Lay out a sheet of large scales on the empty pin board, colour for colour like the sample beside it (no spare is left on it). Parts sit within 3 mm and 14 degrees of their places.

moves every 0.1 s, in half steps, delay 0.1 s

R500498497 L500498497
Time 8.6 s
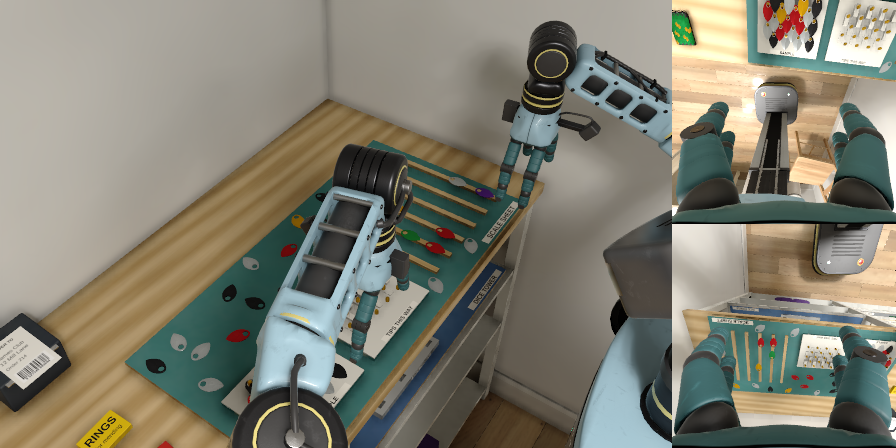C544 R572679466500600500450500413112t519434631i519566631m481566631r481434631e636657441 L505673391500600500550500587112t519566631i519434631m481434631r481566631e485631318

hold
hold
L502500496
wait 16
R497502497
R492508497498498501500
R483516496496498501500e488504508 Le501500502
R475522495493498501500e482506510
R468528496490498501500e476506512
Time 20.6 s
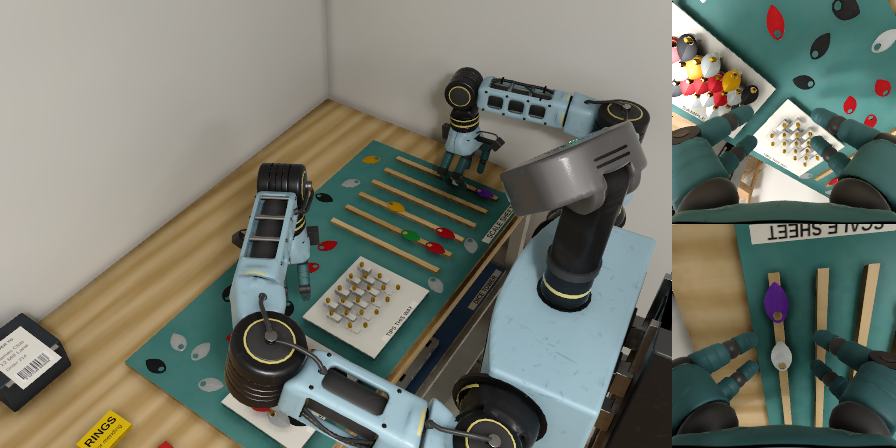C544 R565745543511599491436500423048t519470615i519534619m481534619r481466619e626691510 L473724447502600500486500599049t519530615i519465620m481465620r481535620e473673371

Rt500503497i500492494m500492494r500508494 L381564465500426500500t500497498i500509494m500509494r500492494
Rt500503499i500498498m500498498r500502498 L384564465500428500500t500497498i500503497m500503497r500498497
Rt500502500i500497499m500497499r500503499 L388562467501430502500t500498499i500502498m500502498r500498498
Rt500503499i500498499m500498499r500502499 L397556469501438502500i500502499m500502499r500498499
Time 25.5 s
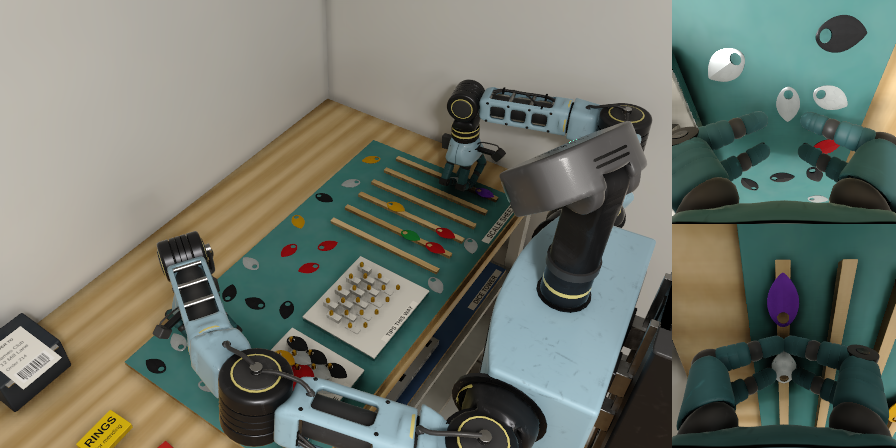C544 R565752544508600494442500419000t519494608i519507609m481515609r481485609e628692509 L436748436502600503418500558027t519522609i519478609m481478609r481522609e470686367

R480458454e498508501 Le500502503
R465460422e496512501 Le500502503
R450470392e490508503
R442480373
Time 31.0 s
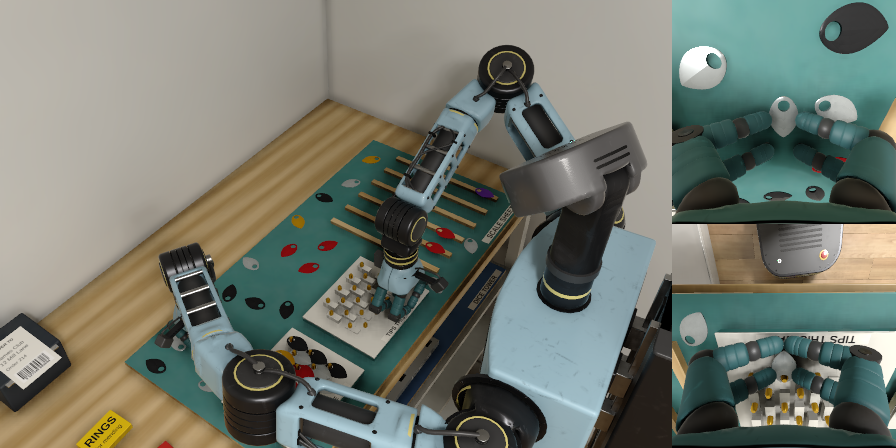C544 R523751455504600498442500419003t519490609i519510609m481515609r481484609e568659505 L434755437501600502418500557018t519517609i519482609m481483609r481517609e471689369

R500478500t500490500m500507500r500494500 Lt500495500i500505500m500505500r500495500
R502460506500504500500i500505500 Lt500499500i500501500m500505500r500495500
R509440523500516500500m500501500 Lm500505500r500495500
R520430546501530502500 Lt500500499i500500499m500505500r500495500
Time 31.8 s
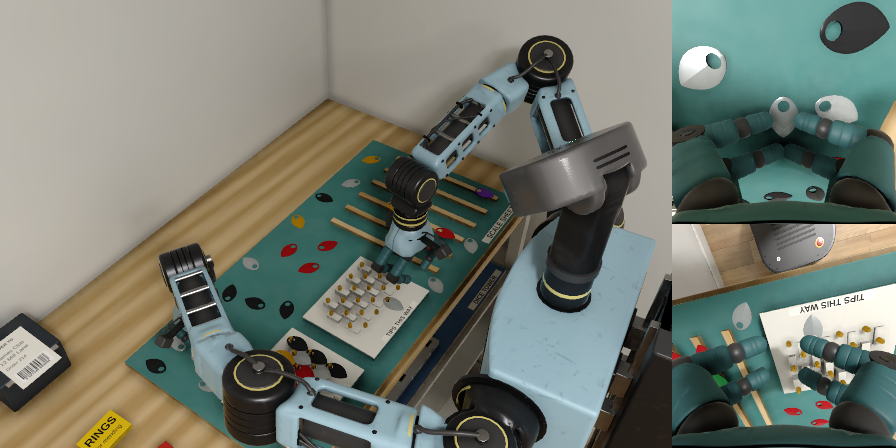C544 R527737467502600497423499436028t519478609i519522610m481522609r481478609e584658509 L434755437502600502418500557016t519516609i519483609m481493610r481507610e471689369

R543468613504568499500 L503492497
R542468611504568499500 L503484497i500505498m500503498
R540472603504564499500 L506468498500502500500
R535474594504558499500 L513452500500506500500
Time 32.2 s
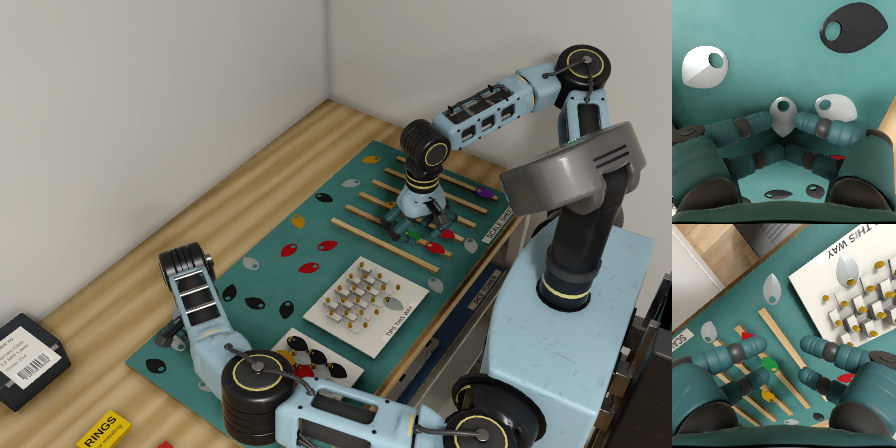C544 R533732485500600498405499468028t519478609i519522610m481522609r481478609e603665513 L435754437502600503418500557016t519516609i519483609m481493608r481506608e471689369

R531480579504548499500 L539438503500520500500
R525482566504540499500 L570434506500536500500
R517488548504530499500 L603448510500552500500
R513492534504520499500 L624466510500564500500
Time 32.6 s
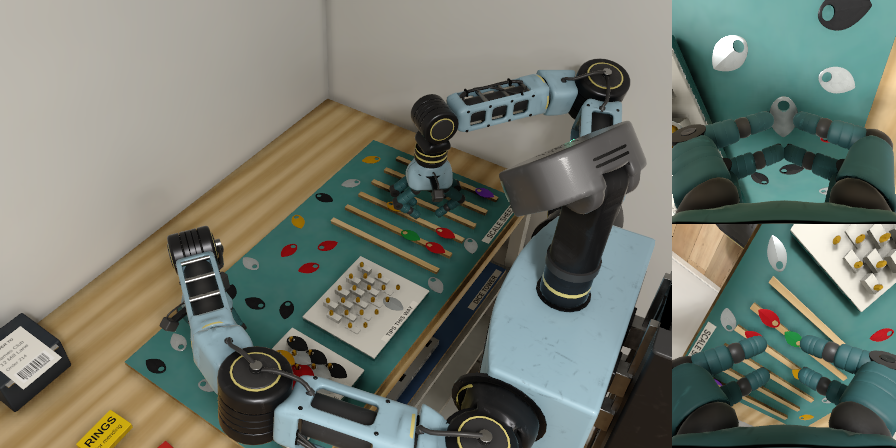C544 R538729498499600499400499493028t519478609i519522610m481522609r481478609e613672513 L441745438502600502425500566016t519516609i519483609m481494608r481507608e470685367

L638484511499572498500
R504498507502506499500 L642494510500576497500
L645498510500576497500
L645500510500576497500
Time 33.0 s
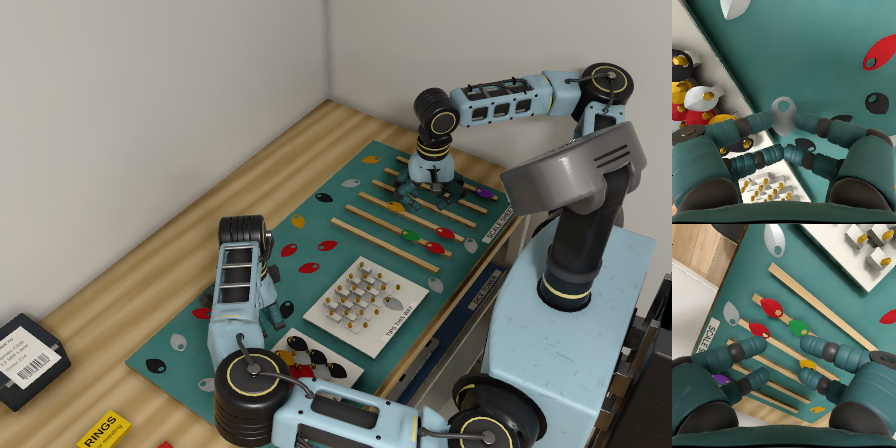C544 R539728501500600500400500500028t519478609i519522610m481522609r481478609e614674513 L462742441502600501455500589016t519516609i519483609m481494608r481507608e470681364

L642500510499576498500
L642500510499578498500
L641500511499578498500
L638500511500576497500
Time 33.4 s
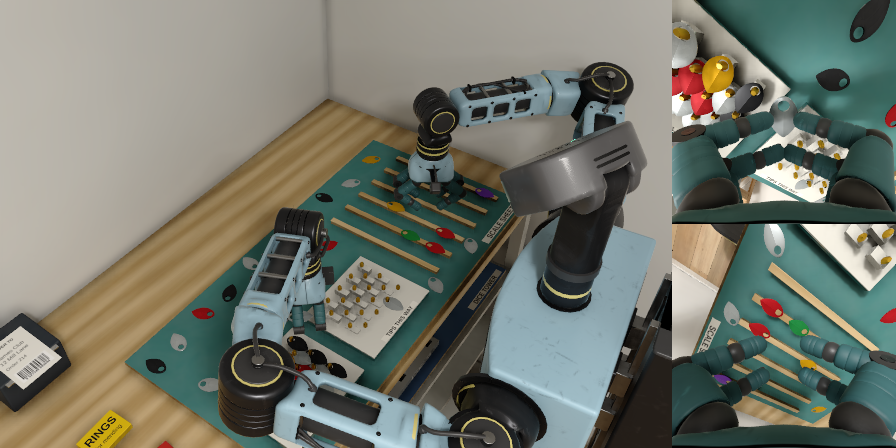C544 R539728501500600500400500500028t519478609i519522610m481522609r481478609e614674513 L487742444502600500500500600016t519516609i519483609m481494608r481507608e471681369

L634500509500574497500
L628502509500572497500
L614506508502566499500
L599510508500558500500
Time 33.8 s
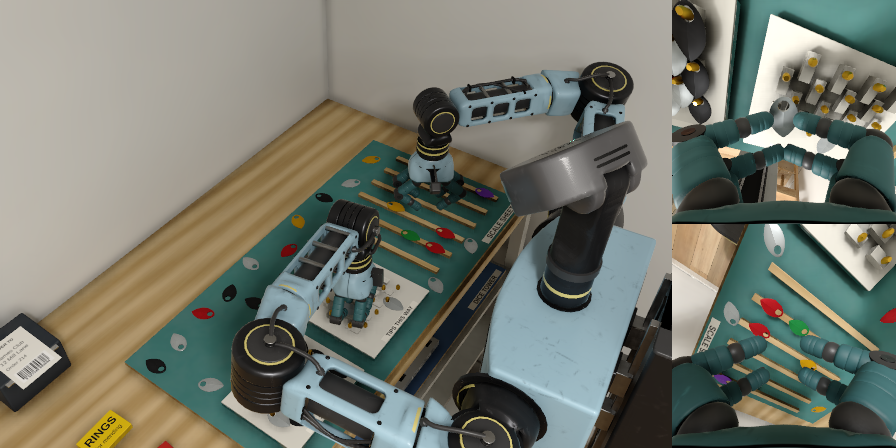C544 R539728501500600500400500500028t519478609i519522610m481522609r481478609e614674513 L507742446503600498539500592016t519516609i519483609m481494608r481507608e475681377

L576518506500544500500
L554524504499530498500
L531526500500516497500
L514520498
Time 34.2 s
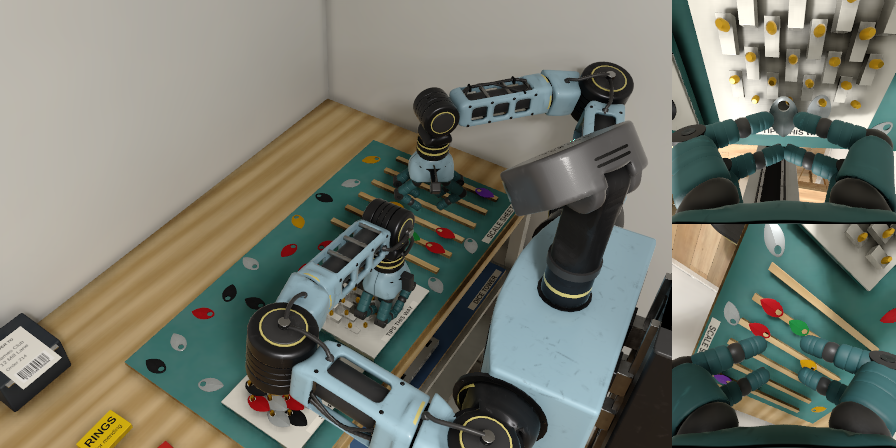C544 R539728501500600500400500500028t519478609i519522610m481522609r481478609e614673513 L517745447502600497556501583016t519516609i519483609m481494608r481507608e477682382

L505514496
hold
hold
L502500499
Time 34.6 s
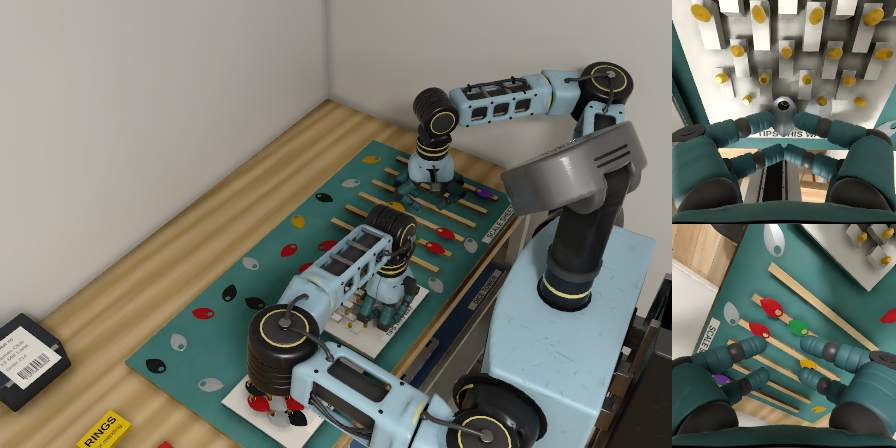C544 R539728501500600500400500500028t519478609i519522610m481522609r481478609e614673513 L518748447503600498558500582016t519516609i519483609m481494608r481507608e477684383

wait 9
R503498500501502502500
R505496509501508502500
R507496518501514502500
R512494527500522503500e517510496
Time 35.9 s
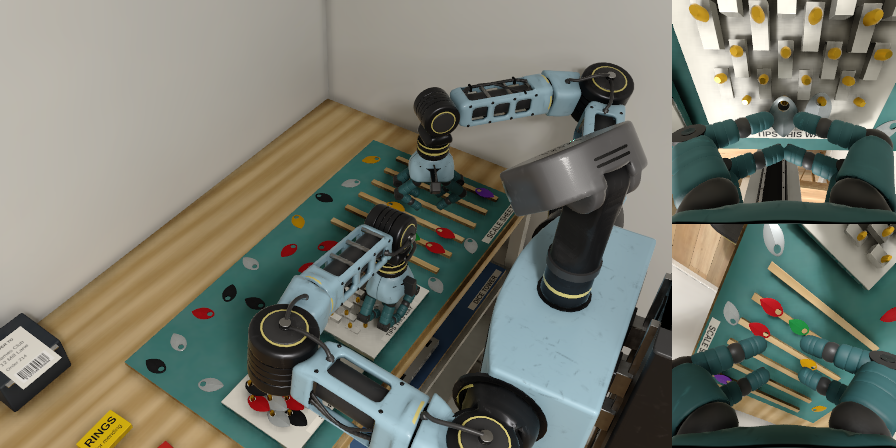C544 R539728502500600500400500501028t519478609i519522610m481522609r481478609e615674513 L518748447503600498558500582016t519516609i519483609m481494608r481507608e478684383

R516496534498528504500e520510493
R518496540498534504500e528512492
R519498544495538504500e526520494
R519500547494542505500e526524494
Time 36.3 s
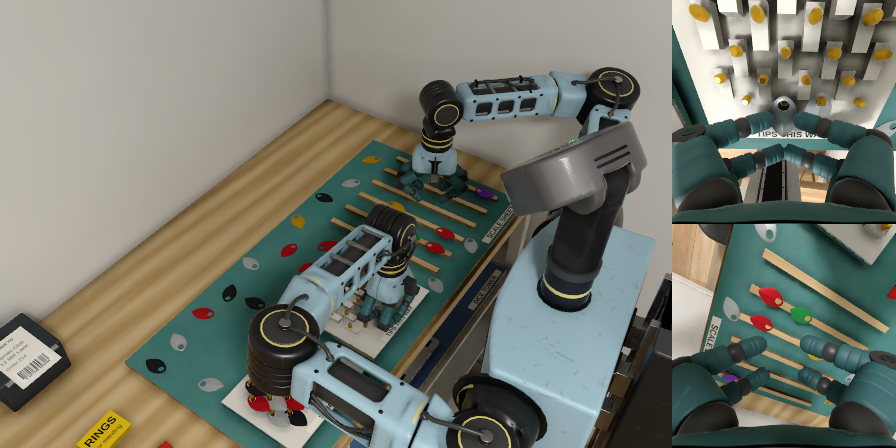C544 R541727507498600499401498515028t519478609i519522610m481522609r481478609e618676512 L518748447503600498558500582016t519516609i519483609m481494608r481507608e478684383

R519504547492544506500e522532495
R516508544490546506500e520538496
R510512539488544505500e513542500
R502516533487542506500e504544505
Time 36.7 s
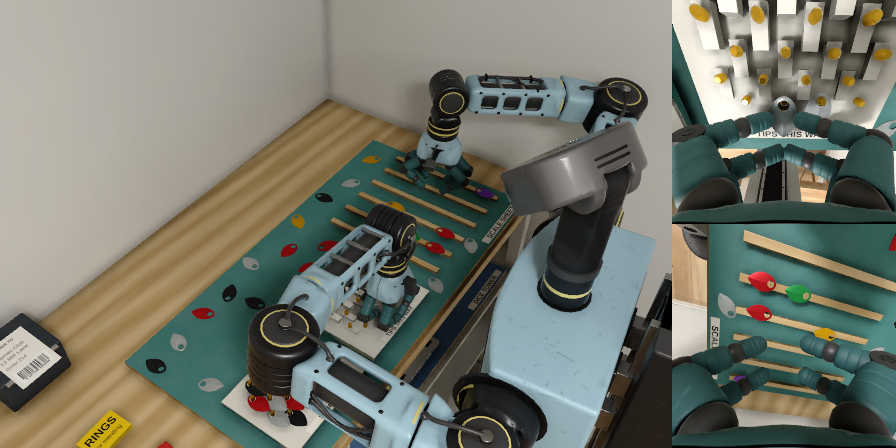C544 R543728515494600496407496538028t519478609i519522610m481522609r481478609e622682511 L518748447503600498558500582016t519516609i519483609m481494608r481507608e478684383

R494520526487540503500e495548504 Le503494500
R484520519486538502500
R475520511487534500500e469560513
R465518506489528499500e460542515
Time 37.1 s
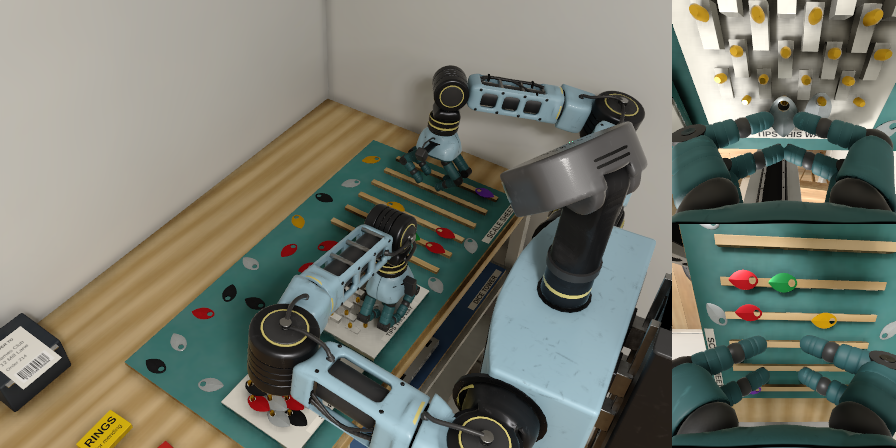C544 R542731520490599489419498558028t519478609i519522610m481522609r481478609e622689512 L518748447503600498558500582016t519516609i519483609m481494608r481507608e478683383

R459512504492524497500e459514517
R453506500496522495500e450500519
R453500500501520492500e447494518
R456494504505518490500e446490517
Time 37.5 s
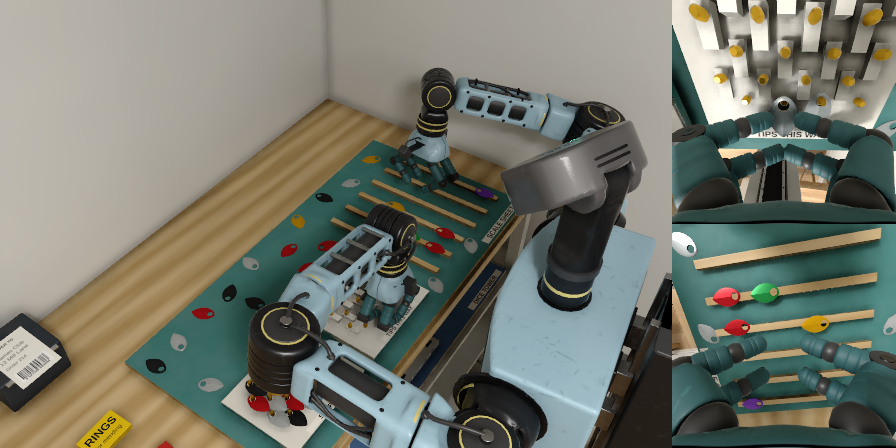C544 R536734521490598485428503569028t519478609i519522610m481522609r481478609e615695514 L518748447503600498558500582016t519516609i519483609m481494608r481507608e478683383

R460488505508514491500e448484516
R462484508511514491500e451478513
R468480512513514491500e455472512
R475478514515514490500e461468507 Le501502502
